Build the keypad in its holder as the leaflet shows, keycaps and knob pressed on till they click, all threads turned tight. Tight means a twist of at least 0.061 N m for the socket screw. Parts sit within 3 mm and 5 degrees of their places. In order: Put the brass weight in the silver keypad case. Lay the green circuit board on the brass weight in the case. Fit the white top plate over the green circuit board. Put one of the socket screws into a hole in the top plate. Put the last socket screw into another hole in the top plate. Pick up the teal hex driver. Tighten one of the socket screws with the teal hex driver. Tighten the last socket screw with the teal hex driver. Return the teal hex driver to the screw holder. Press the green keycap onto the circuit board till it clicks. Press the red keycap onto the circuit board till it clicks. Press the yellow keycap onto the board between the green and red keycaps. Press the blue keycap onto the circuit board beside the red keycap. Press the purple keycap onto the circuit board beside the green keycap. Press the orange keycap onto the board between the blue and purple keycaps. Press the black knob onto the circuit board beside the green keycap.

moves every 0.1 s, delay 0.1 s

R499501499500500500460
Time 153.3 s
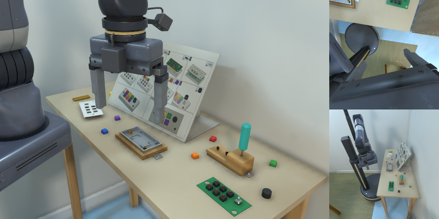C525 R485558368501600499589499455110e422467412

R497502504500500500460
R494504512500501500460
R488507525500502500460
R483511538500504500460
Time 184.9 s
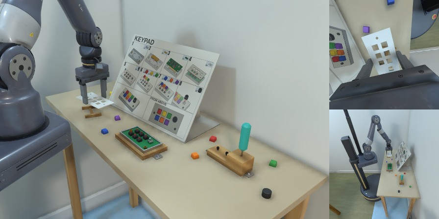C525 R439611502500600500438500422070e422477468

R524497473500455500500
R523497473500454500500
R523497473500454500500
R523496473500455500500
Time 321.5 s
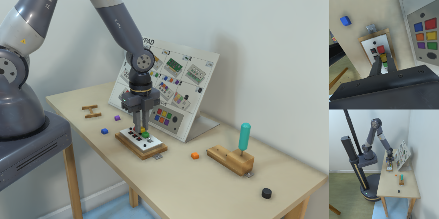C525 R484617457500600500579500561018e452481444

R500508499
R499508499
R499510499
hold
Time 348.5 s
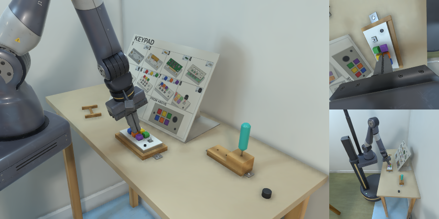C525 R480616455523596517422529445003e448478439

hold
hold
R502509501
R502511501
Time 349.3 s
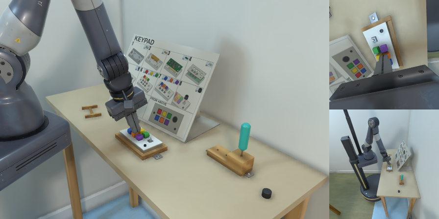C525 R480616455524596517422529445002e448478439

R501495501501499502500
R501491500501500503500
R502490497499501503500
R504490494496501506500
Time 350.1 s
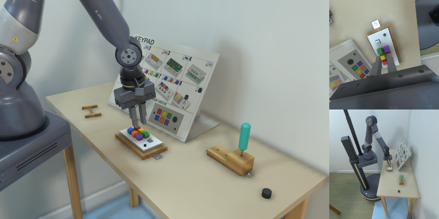C525 R484608451508599507417511445022e443474437

R504495492494502507500
R502497495497501504500
hold
hold
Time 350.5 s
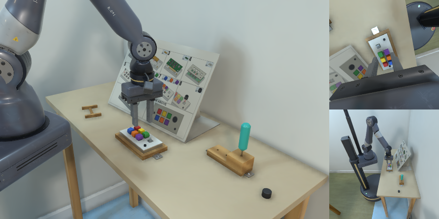C525 R486606449499600501415500447038e444475437

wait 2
R506501493500501500500
R514501485500502500500
R525501475500504500500
R533500466500506500500
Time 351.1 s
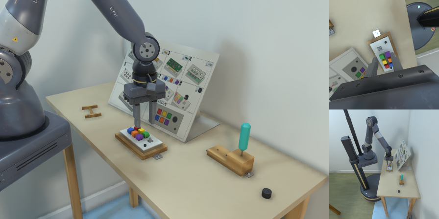C525 R489606446499600501415499448038e445476435

R540500461500507500500
R542500459499508500500
R543501460499508499500
R545501461500507499500
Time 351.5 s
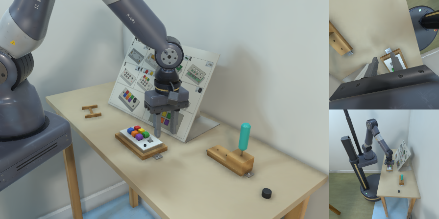C525 R505606430499600501410499457038e454480427

R546500463500507500500
R547500465499507500500
R548501467499507499500
R550501469500508499500
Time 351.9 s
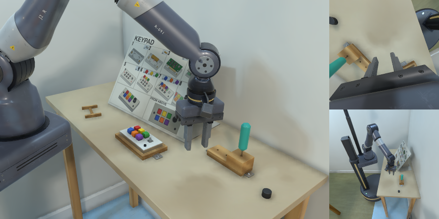C525 R525605414499600500406499467038e465489419

R552500472500508499500
R553501474499507499500
R551504477499507499500
R548509479500506499500
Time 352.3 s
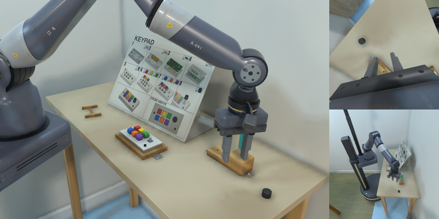C525 R548605401499600500402499478038e477504413

R537517484500505499500
R525523489
R513521495500502499500
R504515498
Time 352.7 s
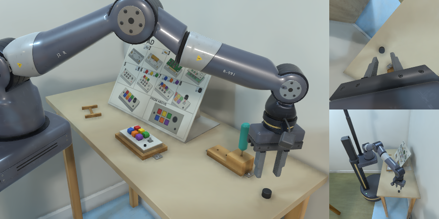C525 R565612394499600500401499485038e487526409

R500507499
hold
hold
hold
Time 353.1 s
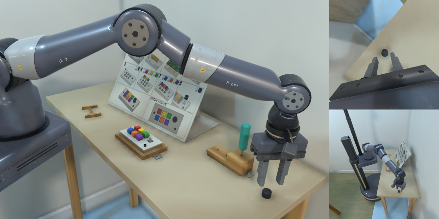C525 R566616394499600500401499486038e488530409

hold
hold
hold
R499499500
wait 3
R498505500
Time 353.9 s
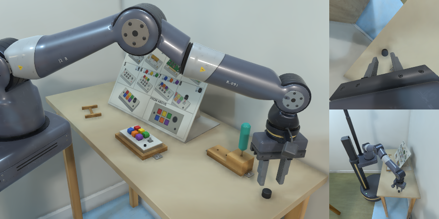C525 R566616394500600500401500486038e488530409

R497510499
R497515499
R498517499
R498514500
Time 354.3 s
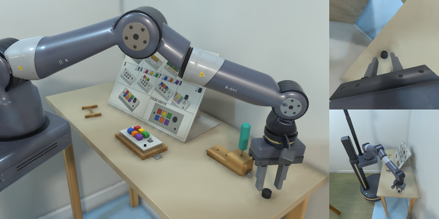C525 R566621394499600500401499486038e488531409

R498508500
R499503500
R499501499
hold
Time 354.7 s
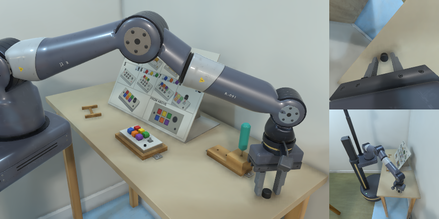C525 R566624394499600500401499486038e489533409

R499500499500500499492
R499500500
hold
hold
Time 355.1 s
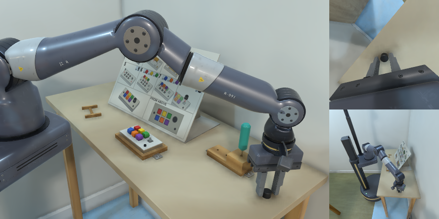C525 R566624394500600500401500486030e489533409

R499500499500500500482
hold
hold
R498500500
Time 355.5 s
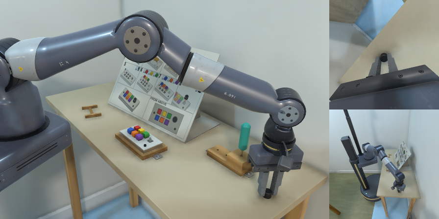C525 R566624394500600500401500486021e489533409

hold
hold
hold
R498493500
R496485501500499500500
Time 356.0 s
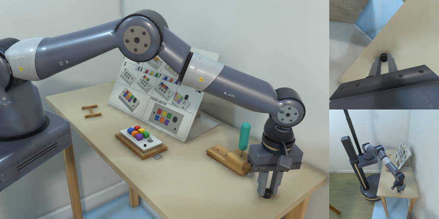C525 R565624394500600500401500486021e489533409

R490474506
R482467512500498500500
R472467519500496500500
R463473524500495500500
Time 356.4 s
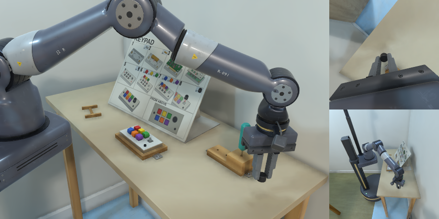C525 R560612398501600500401501484021e485521410

R458478527500495500500
R456482529500495501500
R454486530500495501500
R454488530500495501500
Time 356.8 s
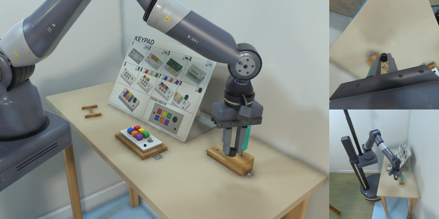C525 R542603410501600499403500476021e474499417

R453490530501495501500
R453492530501494500500
R454496530500494500500
R453499531500495501500
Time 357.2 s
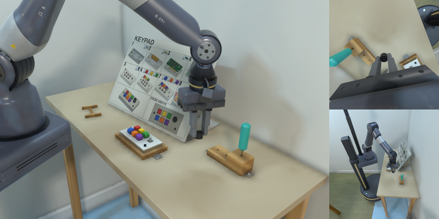C525 R522599423501600500405501468021e461485424

R453503531501495501500
R455506529501494500500
R458512527500495500500
R464518523500496500500
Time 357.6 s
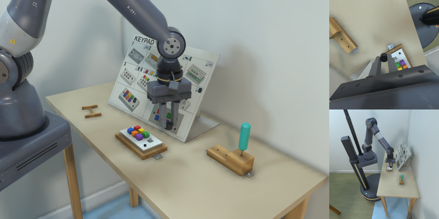C525 R503601437501600500408501460021e450478430

R474524516500497501500
R485527509501498501500
R493522504501499500500
R497514500
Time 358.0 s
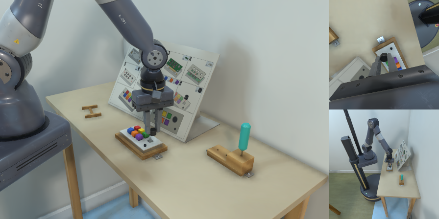C525 R493611444500600500410500457021e451479435

R499507499
hold
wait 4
R500500499
hold
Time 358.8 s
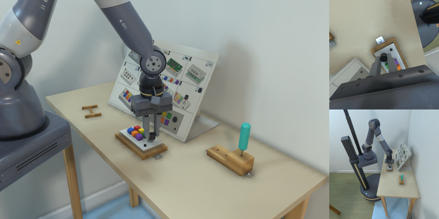C525 R493614444500600500410500456021e454481436

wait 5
R499501501
R498502503
R497502504
R497502503
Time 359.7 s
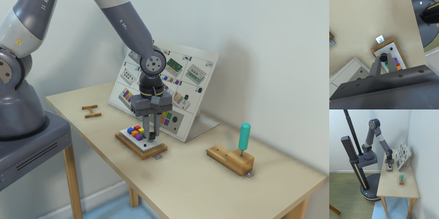C525 R493614445500600500410500456021e454481436

R497502503501500501500
R497503502
R498504500
R499505499
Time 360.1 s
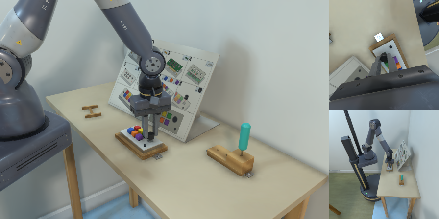C525 R492615446499600501410500456021e454481437

R499507499
R499500499
hold
hold
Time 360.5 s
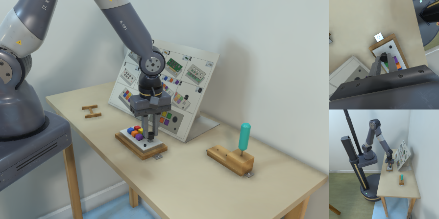C525 R492615446499600501410500456021e454481437

hold
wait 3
R499499500
hold
hold
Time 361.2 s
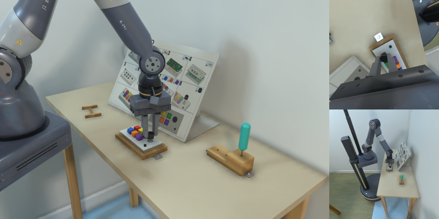C525 R492615446499600501410500456021e454481437

hold
R499502499
R499504499
R500505499
R499505499
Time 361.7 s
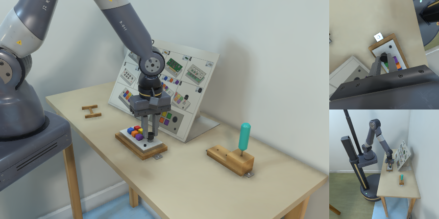C525 R491615446499600501410500456021e454481437

R500505499
R500504499
R500503499
R499504499
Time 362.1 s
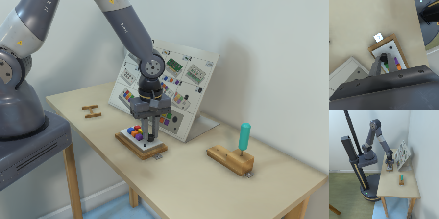C525 R492617446499600501410500456021e456483437

hold
R499500499
hold
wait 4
R500503499
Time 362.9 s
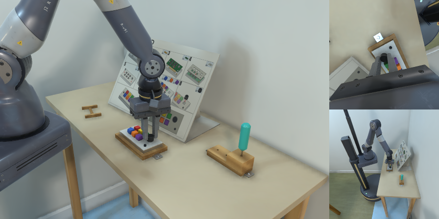C525 R491617446499600501410500456021e456482437

R500505499
R499507499
R499510499
R499512499
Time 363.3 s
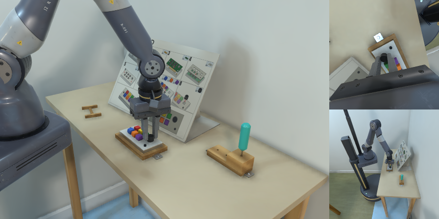C525 R492617446500600501410500456021e456483437

R499512499500500500500
hold
hold
R499505499
R499502499500500500510
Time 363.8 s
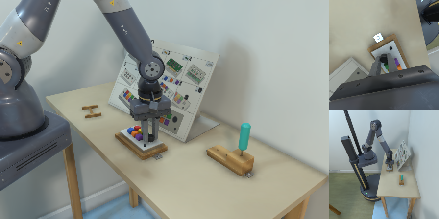C525 R492618446500600501410500457021e457483438

R499501499500500500507
hold
hold
R500499499
R499495499
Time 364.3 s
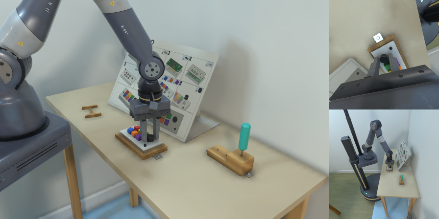C525 R491618446500600501410500457028e457483438

R497490499
R492481498
R487472497500500500532
R481467496
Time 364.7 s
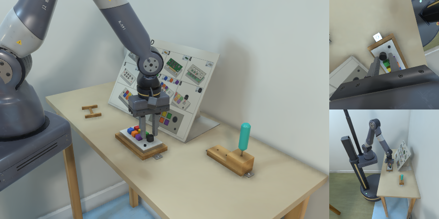C525 R490614446500600501410500457028e452480437

R478469496499500500500
R483477496
R489486497
R494494498
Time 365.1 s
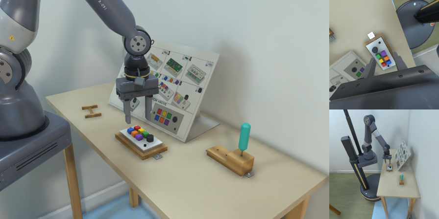C525 R482601445500600500410500457055e437471434

R498498499
hold
hold
hold
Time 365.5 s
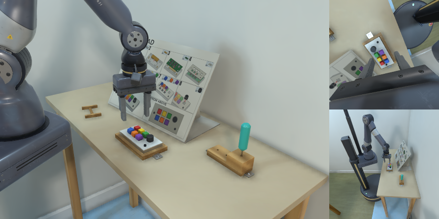C525 R481599444500600500410500457060e434470433

hold
hold
hold
hold
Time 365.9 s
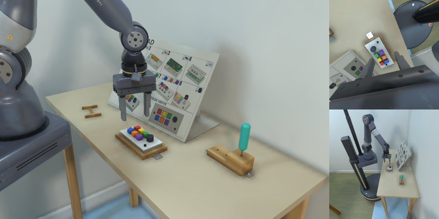C525 R481599444500600500410500457060e435470433

hold
hold
hold
hold
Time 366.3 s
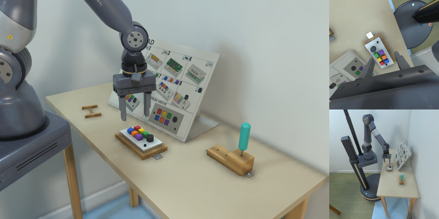C525 R481599444500600500410500457060e435470433

done
